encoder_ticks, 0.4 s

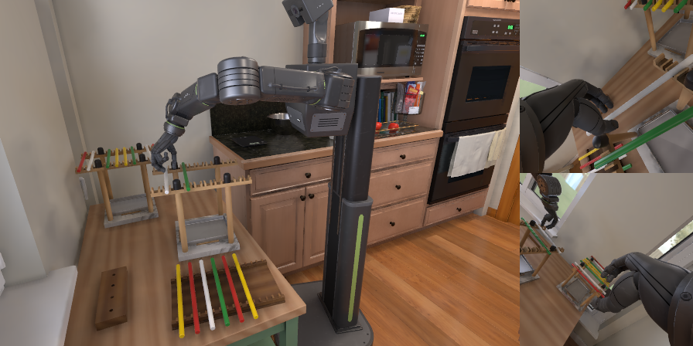R joints 131 113 -103 124 107 -61 -15, 392 -391 491, 34 19 -92, 81 44 39, 38, tips 12 13 105, 20 64 106, 5 65 106, -8 34 56, -18 33 50. L joints 100 28 -111 94 70 -68 83, 574 87 309, -17 -3 -99, -97 -18 17, 21, tips 12 -22 105, 20 -56 105, 5 -56 105, -9 -34 51, -19 -33 46. Torso joints 839. Base. Camera 424 1023 614, -15 -93 -35, -99 17 -2
3539,3333,879,3457,3262,1348,1874,38,12,13,105,20,64,106,5,65,106,-8,34,56,-18,33,50,3185,2361,790,3113,2841,1272,2996,21,12,-22,105,20,-56,105,5,-56,105,-9,-34,51,-19,-33,46,839,0,0,2048

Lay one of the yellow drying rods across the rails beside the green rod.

3538,3333,878,3455,3263,1349,1871,38,12,13,105,20,64,106,5,65,105,-8,34,56,-17,33,50,3256,2637,742,3382,2746,1271,2991,21,12,-22,105,20,-56,105,5,-56,105,-9,-35,54,-18,-34,48,839,0,0,2048
